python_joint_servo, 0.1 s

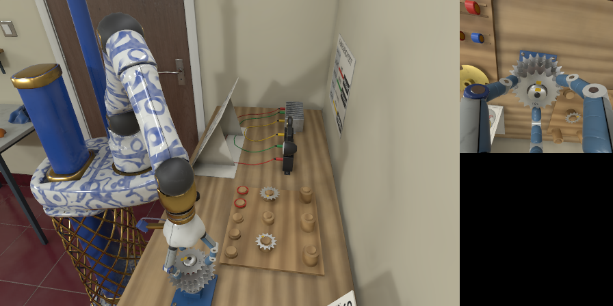R joints 58 30 -2 107 2 43 -120, 285 -385 954, 0 1 -100, 53 85 1, 71, tips 0 -42 146, 39 22 146, -38 22 146. Torso joints 585. Base. Camera 403 -838 1553, -2 84 -55, 100 0 -3
arm.servo_j([1.014, 0.526, -0.039, 1.870, 0.038, 0.751, -2.089])
arm.gripper.move(0.071)
arm.move_thumb(0.000, -0.042, 0.146)
arm.move_index(0.039, 0.022, 0.146)
arm.move_middle(-0.038, 0.022, 0.146)
torso.move(0.585)
base.move(0.000, 0.000, 0.000)

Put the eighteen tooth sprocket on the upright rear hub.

arm.servo_j([1.015, 0.529, -0.039, 1.871, 0.038, 0.747, -2.089])
arm.gripper.move(0.056)
arm.move_thumb(0.000, -0.037, 0.145)
arm.move_index(0.032, 0.018, 0.145)
arm.move_middle(-0.030, 0.017, 0.145)
